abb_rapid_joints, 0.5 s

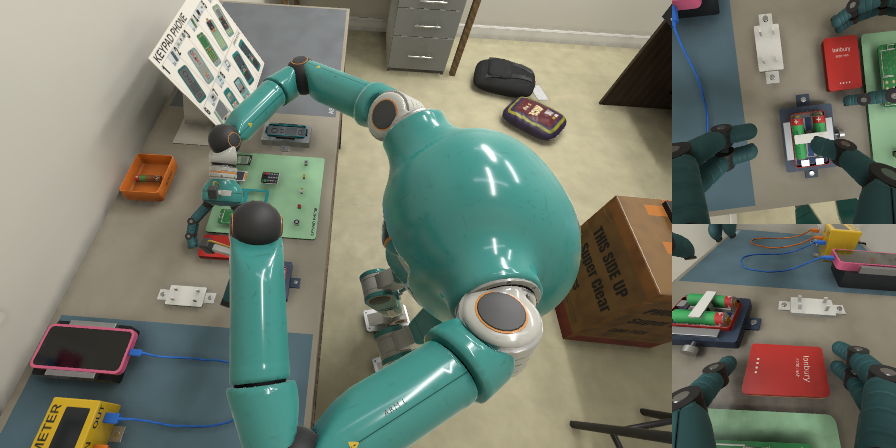R joints 69 77 -39 114 -73 44 -131, 522 -120 28, 22 76 -61, 97 -20 9, 104, tips 0 -61 145, 12 60 147, -12 60 147. L joints 114 49 -59 118 -97 97 -23, 462 17 91, 24 -12 -96, -43 -90 0, 52, tips 0 35 132, 12 -34 133, -12 -34 133. Torso joints 337. Base. Camera 362 322 725, -14 -53 -84, -98 21 3
T_ROB_R: MoveAbsJ [69.2,77.5,-39.5,113.8,-72.8,44.4,-131.2], vmax, fine, tool0;
T_ROB_R: g_MoveTo 104.0;
T_ROB_R: Set_thumb [0.0,-61.3,145.5];
T_ROB_R: Set_index [11.5,60.0,146.8];
T_ROB_R: Set_middle [-11.5,59.6,146.6];
T_ROB_L: MoveAbsJ [113.5,48.5,-58.6,117.9,-97.0,96.8,-22.5], vmax, fine, tool0;
T_ROB_L: g_MoveTo 52.0;
T_ROB_L: Set_thumb [0.0,35.0,132.4];
T_ROB_L: Set_index [11.5,-34.1,133.3];
T_ROB_L: Set_middle [-11.5,-34.0,133.4];
Set_torso [336.6];
Set_base [0.0,0.0,0.0];

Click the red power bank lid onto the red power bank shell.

T_ROB_R: MoveAbsJ [68.4,76.9,-39.9,113.4,-73.5,43.9,-132.0], vmax, fine, tool0;
T_ROB_R: g_MoveTo 77.3;
T_ROB_R: Set_thumb [0.0,-47.3,145.4];
T_ROB_R: Set_index [11.5,46.0,146.8];
T_ROB_R: Set_middle [-11.5,45.4,146.6];
T_ROB_L: MoveAbsJ [101.2,71.0,-52.0,131.8,-112.2,81.0,-29.4], vmax, fine, tool0;
T_ROB_L: Set_thumb [0.0,35.1,132.4];
T_ROB_L: Set_index [11.5,-34.0,133.5];
T_ROB_L: Set_middle [-11.5,-34.5,134.1];
Set_base [0.1,0.0,0.0];
